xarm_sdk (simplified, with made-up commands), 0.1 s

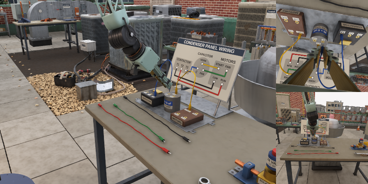R 843 -500 144, 70 -1 -71, 1 100 -1, 10. Base. Camera 105 -1343 535, 52 77 -36, 83 -56 -1
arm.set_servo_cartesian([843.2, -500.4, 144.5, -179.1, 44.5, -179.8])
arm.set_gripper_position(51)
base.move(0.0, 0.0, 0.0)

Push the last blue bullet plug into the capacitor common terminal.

arm.set_servo_cartesian([843.3, -502.2, 143.0, -179.8, 45.3, -180.5])
arm.set_gripper_position(0)
base.move(-0.1, -0.1, 0.0)
